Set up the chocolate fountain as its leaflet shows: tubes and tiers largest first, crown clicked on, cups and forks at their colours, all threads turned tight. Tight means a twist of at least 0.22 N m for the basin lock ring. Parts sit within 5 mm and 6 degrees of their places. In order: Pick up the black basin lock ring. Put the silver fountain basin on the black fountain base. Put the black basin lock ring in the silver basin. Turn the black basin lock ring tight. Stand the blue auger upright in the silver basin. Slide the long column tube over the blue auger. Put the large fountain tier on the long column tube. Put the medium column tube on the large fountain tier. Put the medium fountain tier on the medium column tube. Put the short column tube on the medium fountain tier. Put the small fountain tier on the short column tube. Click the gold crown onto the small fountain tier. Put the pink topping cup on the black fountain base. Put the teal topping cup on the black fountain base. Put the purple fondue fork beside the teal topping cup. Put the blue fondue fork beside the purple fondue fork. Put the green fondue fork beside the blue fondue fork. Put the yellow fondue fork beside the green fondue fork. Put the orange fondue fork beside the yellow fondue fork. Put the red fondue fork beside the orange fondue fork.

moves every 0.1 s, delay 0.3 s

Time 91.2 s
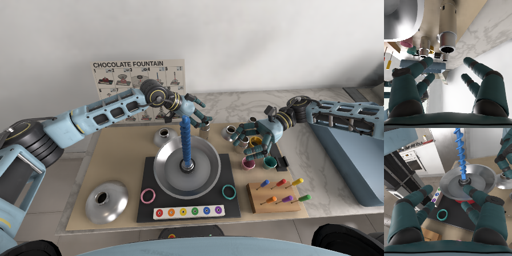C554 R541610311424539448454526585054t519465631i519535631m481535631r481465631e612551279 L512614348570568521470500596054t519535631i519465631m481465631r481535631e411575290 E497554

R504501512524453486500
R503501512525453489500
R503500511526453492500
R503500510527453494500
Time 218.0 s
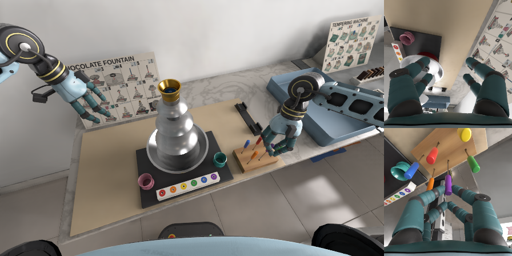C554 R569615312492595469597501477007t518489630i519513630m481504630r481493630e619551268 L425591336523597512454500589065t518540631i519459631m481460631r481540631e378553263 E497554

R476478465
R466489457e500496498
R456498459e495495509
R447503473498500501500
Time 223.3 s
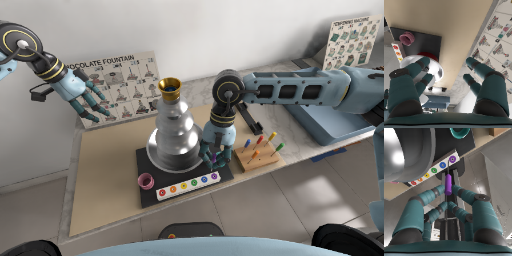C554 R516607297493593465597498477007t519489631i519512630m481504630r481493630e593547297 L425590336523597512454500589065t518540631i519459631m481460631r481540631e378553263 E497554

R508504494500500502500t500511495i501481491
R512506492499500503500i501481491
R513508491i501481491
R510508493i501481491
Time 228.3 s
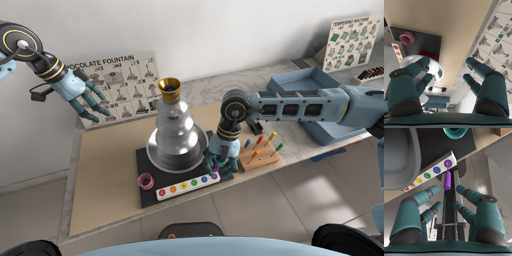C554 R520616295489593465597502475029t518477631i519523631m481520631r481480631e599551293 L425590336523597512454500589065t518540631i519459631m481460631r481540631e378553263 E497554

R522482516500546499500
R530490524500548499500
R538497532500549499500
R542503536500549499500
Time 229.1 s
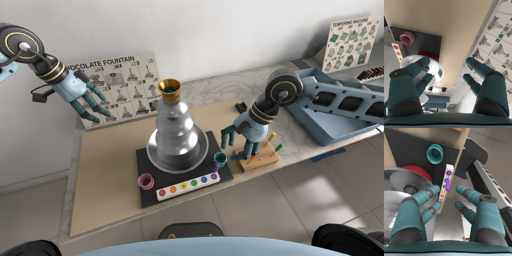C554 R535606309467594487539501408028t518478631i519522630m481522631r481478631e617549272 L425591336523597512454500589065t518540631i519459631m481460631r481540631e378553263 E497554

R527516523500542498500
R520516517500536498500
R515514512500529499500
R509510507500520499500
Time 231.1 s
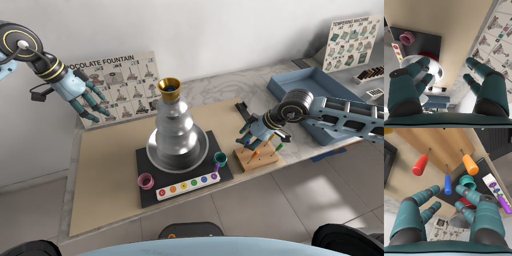C554 R549623326472595516452500412028t518478631i519522630m481522631r481478631e620552268 L425590336523597512454500589065t518540631i519459631m481460631r481540631e378553263 E497554

hold
Rt500505500
Rt500505500i500496500m500495500r500504500
Rt500505500m500495500r500504500
Rt500505500i500497500m500495500r500504500
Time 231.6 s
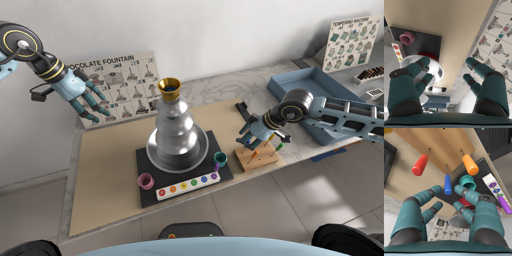C554 R549623326472595516452500412019t518483631i519518630m481518631r481482631e620552268 L425590336523597512454500589065t518540631i519459631m481460631r481540631e378553263 E497554

Rt500505500i500497500m500495500r500504500
Rt500505500i500497500m500495500r500504500
Rt501500500i500501500m500495500r500504500
Ri500501500m500495500r500504500
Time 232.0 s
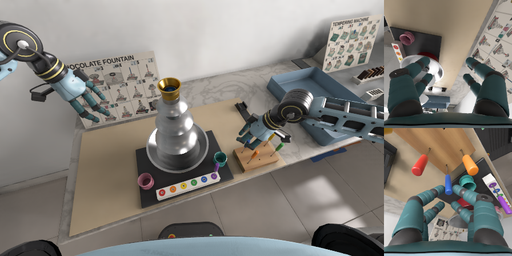C554 R549623326472595516452500412011t518488631i519516631m481512631r481487631e620552268 L425590336523597512454500589065t518540631i519459631m481460631r481540631e378553263 E497554

Rm500495500r500504500
Rr500504500
Rr500505500
Rt500504499i500495499m500495498r500504498
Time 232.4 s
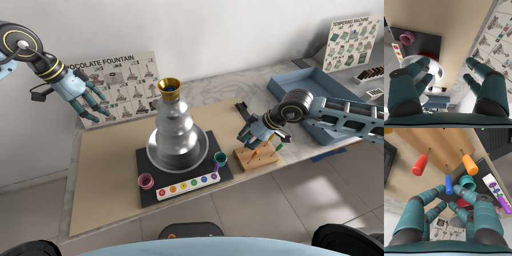C554 R549623326472595516452500412012t519488631i519517631m481506631r481491631e620552268 L425590336523597512454500589065t518540631i519459631m481460631r481540631e378553263 E497554

Rt500509496i500487495m500488493r500511494
Rt500513494i500481492m500481489r500518490
R500495499i500481492m500481489r500518490
R500487499m500482490
R500479498
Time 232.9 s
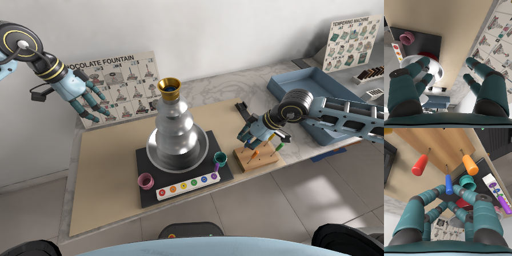C554 R549623326472595516452500412007t519491630i519515630m481504630r481493630e620552268 L425590336523597512454500589065t518540631i519459631m481460631r481540631e378553263 E497554

R500474498
R500472498500499500500
R499471498500498500500
R496469497500492500500
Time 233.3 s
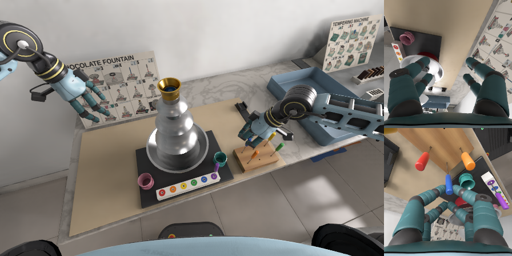C554 R549617326472595516452500412007t519491630i519514630m481504630r481494630e620551267 L425590336523597512454500589065t518540631i519459631m481460631r481540631e378553263 E497554

R492467496500483500500
R480470494500474500500
R463477492499468500500
R448487489499465500500e475488541
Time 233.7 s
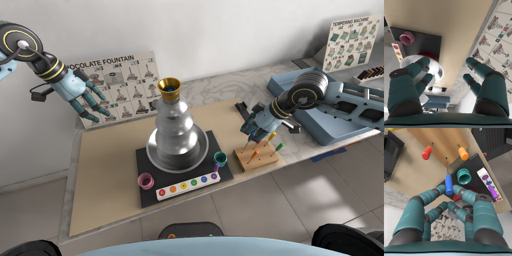C554 R548607325471595514460501409007t519491630i519514630m481504630r481494630e620549266 L425590336523597512454500589065t518540631i519459631m481460631r481540631e378553263 E497554

R440496487499465500500
R439502481499464500500
R441505472499463501500
R448506462499461501500
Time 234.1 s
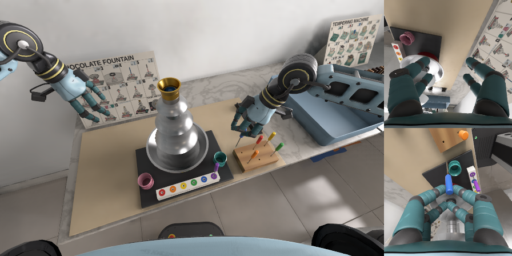C554 R533602322468595501496500400007t519491630i519514630m481504630r481494630e613545278 L425590336523597512454500589065t518540631i519459631m481460631r481540631e378553263 E497554

R457506452499461501500
R466505448500464501500
R474505447500467501500
R481506453499473501500e481500513
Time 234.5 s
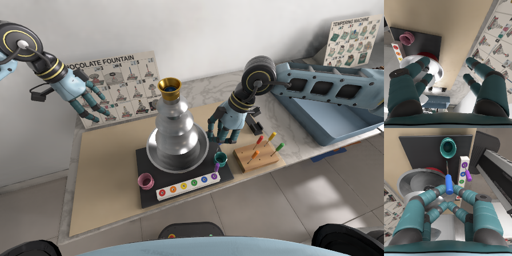C554 R515604311471595486539498408007t519491630i519514630m481504630r481494630e602545290 L425590336523597512454500589065t518540631i519459631m481460631r481540631e378553262 E497554

R486507462499478500500e482502512
R491507473499485500500e488500508
Re492502505
hold
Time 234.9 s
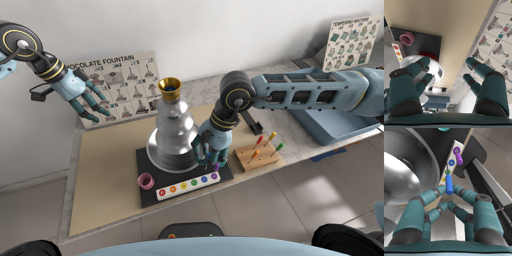C554 R508605296477595477567498426007t519491630i519514630m481504630r481494630e595545295 L425590336523597512454500589065t518540631i519459631m481460631r481540631e378553263 E497554

hold
hold
hold
R503504500499500500500
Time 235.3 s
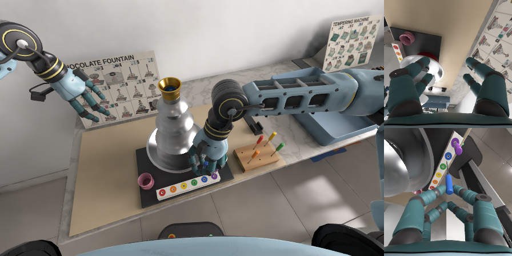C554 R506607292479595475573498431007t519491630i519514630m481504630r481494630e593546297 L425590336523597512454500589065t518540631i519459631m481460631r481540631e378553263 E497554

R505509502498500499500
R506513502
R504513501
hold
R501504499
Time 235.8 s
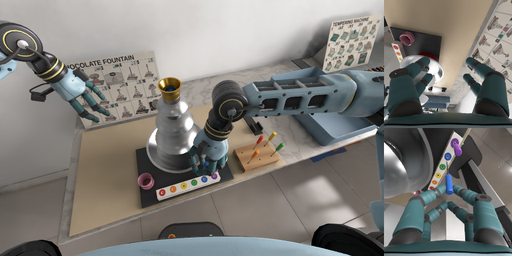C554 R507608292480594474573497431007t519491630i519514630m481504630r481494630e594547297 L425590336523597512454500589065t518540631i519459631m481460631r481540631e378553263 E497554

R501501499
hold
hold
hold
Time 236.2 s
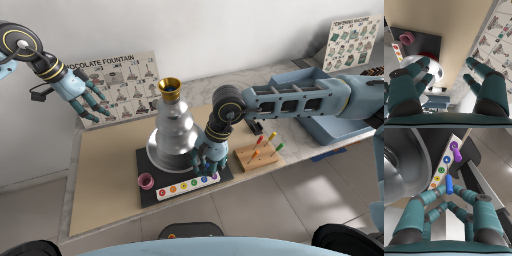C554 R508611293480594473573496431007t519491630i519514630m481504630r481494630e594548296 L425590336523597512454500589065t518540631i519459631m481460631r481540631e378553263 E497554

R502500500
R502501500
R502502500
R501502499
R500503499
R500503499
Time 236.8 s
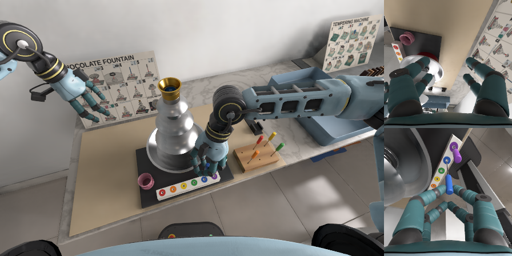C554 R508612293480594473573496431007t519491630i519514630m481504630r481494630e594548296 L425590336523597512454500589065t518540631i519459631m481460631r481540631e378553263 E497554

R501503499
R501503499
R501505499
R501506499
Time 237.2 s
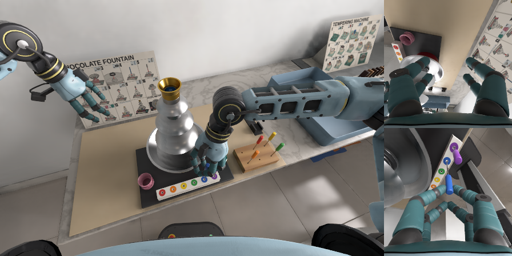C554 R508613293480594473572496431007t519491630i519514630m481504630r481494630e594549296 L425590336523597512454500589065t518540631i519459631m481460631r481540631e378553263 E497554

R501507499
R501507499
R501507499
R501507498
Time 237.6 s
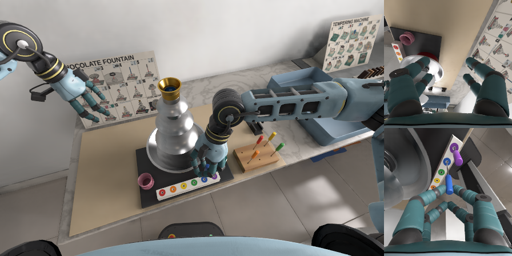C554 R508614293480594473572496431007t519491630i519514630m481504630r481494630e594550297 L425590336523597512454500589065t518540631i519459631m481460631r481540631e378553263 E497554

R501507499
R501507499
R501507499
R500507499
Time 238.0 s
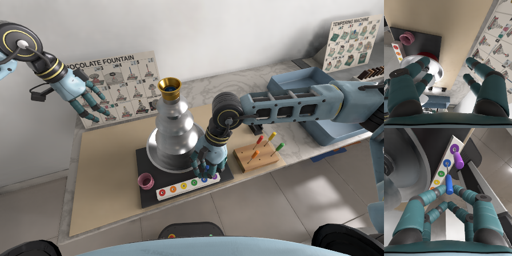C554 R508617293480594473573496431007t519491630i519514630m481504630r481494630e593551297 L425590336523597512454500589065t518540631i519459631m481460631r481540631e378553263 E497554

R500507499
R501507499
R501505499
R501503499
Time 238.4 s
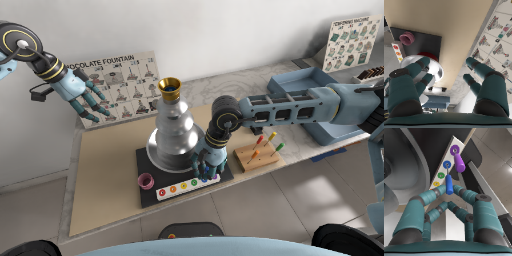C554 R508619293480594473573496431007t519491630i519514630m481504630r481494630e593552297 L425590336523597512454500589065t518540631i519459631m481460631r481540631e378553263 E497554

hold
Rt499510496i500481491
hold
hold
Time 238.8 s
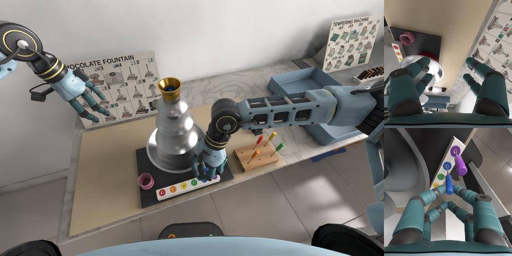C554 R508621293480594473573496431007t519491630i519514630m481504630r481494630e593553297 L425590336523597512454500589065t518540631i519459631m481460631r481540631e378553263 E497554

Rt500508497i500487495m500487494r500512494
R501499499t500502499i500496499m500496498r500504498
Rt500499500i500502500m500501500r500499500
R501497499t500497500i500503500m500503500r500497500
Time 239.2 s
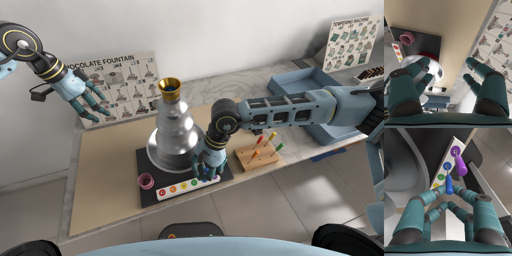C554 R508621293480594473572496431007t518490630i519514630m481504630r481494630e593553297 L425590336523597512454500589065t518540631i519459631m481460631r481540631e378553263 E497554

R501489499t500495500i500505500m500506500r500494500
R501479499t500488500i500512500m500515500r500487500
R503468500500498500500t500491500i500508500
R507461501500496500500i500502500
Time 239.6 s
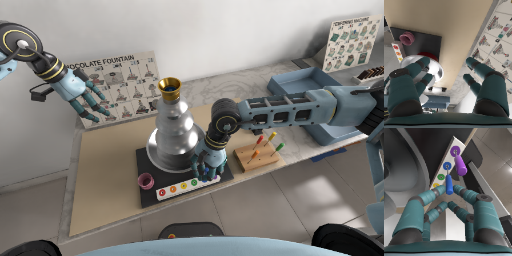C554 R508621293480594473572496431012t518488631i519517631m481507631r481491631e593552297 L425590336523597512454500589065t518540631i519459631m481460631r481540631e378553263 E497554

R520461506500492500500m500505500r500496500
R535467511500489501500
R550479516500488501500e534493474
R560490520500488501500e536496469
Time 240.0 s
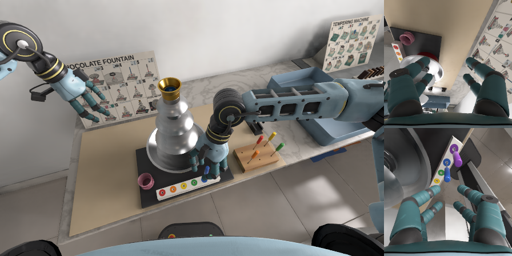C554 R509610293481594473574496433029t518478631i519524631m481520631r481480631e596548295 L425590336523597512454500589065t518540631i519459631m481460631r481540631e378553263 E497554

R564498521500489500500
R566502522501489500500
R566504521501489500500
R566505522501489500500
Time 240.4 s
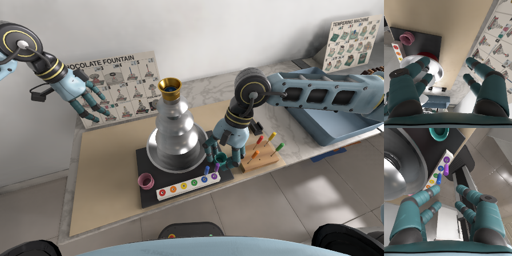C554 R525604299483594471582498443028t518478631i519522631m481522631r481478631e607546285 L425590336523597512454500589065t518540631i519459631m481460631r481540631e378553263 E497554

R566506521500489499500
R566507522500490499500
R565509522500490499500
R564511521501490500500
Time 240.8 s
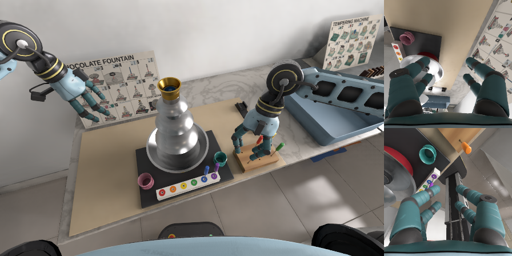C554 R547604306485594470588499453028t518478631i519522631m481522631r481478631e616548275 L425590336523597512454500589065t518540631i519459631m481460631r481540631e378553263 E497554

R559514519501489500500
R553516517501489500500
R543517513501489499500
R533517510501490499500e501501501
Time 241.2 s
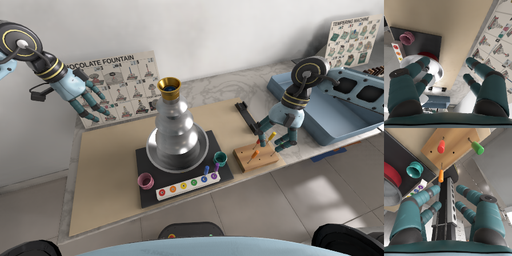C554 R568607314488594469593500464028t518478631i519522631m481522631r481478631e619550268 L425590336523597512454500589065t518540631i519459631m481460631r481540631e378553263 E497554

R520512505e500500502
R510507502e500499502
Re499500502
hold
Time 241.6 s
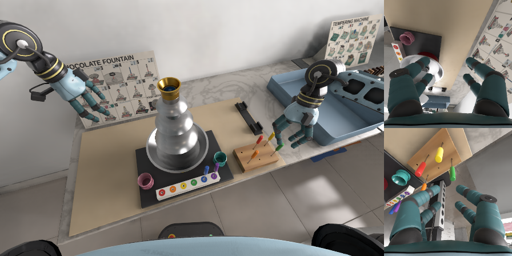C554 R581613318491594468597501475028t518478631i519522631m481522631r481478631e620551267 L425590336523597512454500589065t518540631i519459631m481460631r481540631e378553263 E497554

hold
R499508496
R497516494500499500500
R497523491
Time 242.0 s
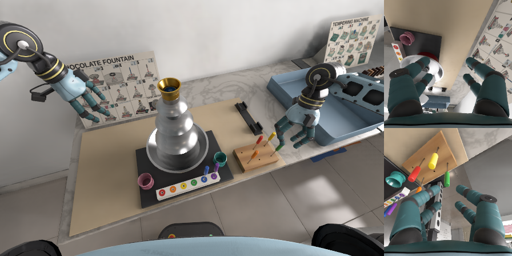C554 R583614319492595468597500476028t518478631i519522631m481522631r481478631e620551268 L425590336523597512454500589065t518540631i519459631m481460631r481540631e378553263 E497554

R497523491
R498516493
hold
hold
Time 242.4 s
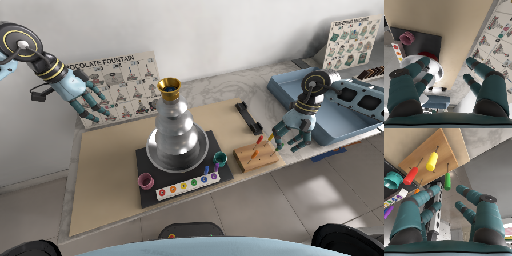C554 R582621317493594468597500477028t518478631i519522631m481522631r481478631e620552267 L425590336523597512454500589065t518540631i519459631m481460631r481540631e378553263 E497554

R500501499
R500500499
hold
Rt500504500i500496500m500495500r500504500
hold
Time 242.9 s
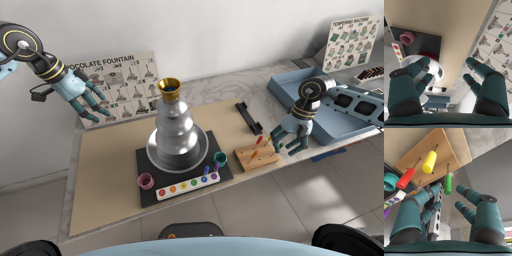C554 R582623316493595468597500477028t518478631i519522631m481522631r481478631e620553267 L425590336523597512454500589065t518540631i519459631m481460631r481540631e378553263 E497554

Ri500496500m500495500r500504500
Rt500504500i500496500m500495500r500504500
Ri500496500m500495500r500504500
Rt500504500i500496500m500495500r500504500
Rt500504500i500496500m500495500r500504500
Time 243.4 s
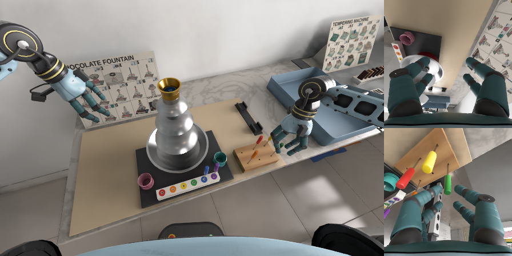C554 R582623316493595468597500477020t518482631i519518631m481517631r481482631e620553267 L425590336523597512454500589065t518540631i519459631m481460631r481540631e378553263 E497554

Rt500504500i500496500m500495500r500504500
Rt500504500i500496500m500495500r500504500
Rt500499500i500501500m500495500r500504500
Rm500495500r500504500
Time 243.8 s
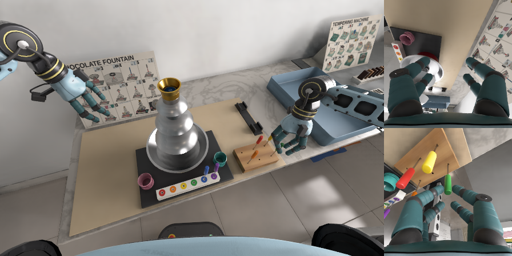C554 R582623316493595468597500477011t518487631i519514631m481511631r481487631e620553267 L425590336523597512454500589065t518540631i519459631m481460631r481540631e378553263 E497554

Rr500504500
Rr500504500
Ri500499500r500501500
Rt500505498i500492497m500491496r500507496
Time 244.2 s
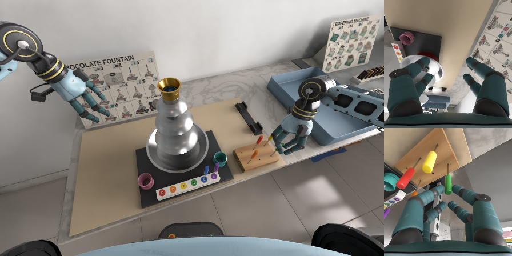C554 R582623316493595468597500477012t518486631i519515631m481506631r481491631e620553267 L425590336523597512454500589065t518540631i519459631m481460631r481540631e378553263 E497554

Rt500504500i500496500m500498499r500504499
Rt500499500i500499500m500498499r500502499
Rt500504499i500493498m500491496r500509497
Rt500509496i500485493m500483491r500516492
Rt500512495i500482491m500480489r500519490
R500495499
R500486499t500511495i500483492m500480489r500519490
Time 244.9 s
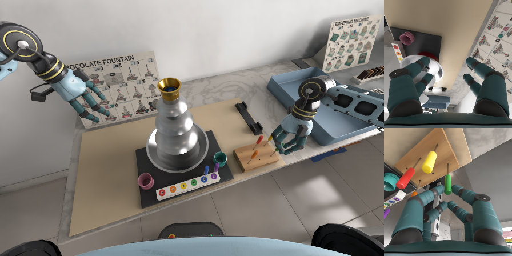C554 R582623316493595468597500477008t518488631i519512631m481505631r481493631e620553267 L425590336523597512454500589065t518540631i519459631m481460631r481540631e378553263 E497554

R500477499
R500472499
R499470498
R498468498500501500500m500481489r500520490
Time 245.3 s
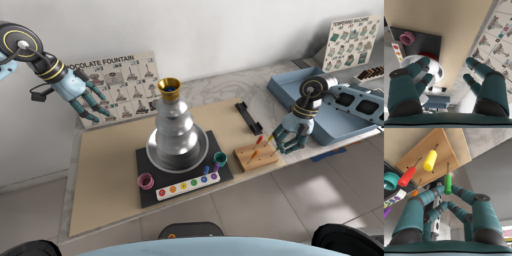C554 R582619316493595468597500477001t518491629i519508629m481504631r481493631e620552266 L425590336523597512454500589065t518540631i519459631m481460631r481540631e378553263 E497554

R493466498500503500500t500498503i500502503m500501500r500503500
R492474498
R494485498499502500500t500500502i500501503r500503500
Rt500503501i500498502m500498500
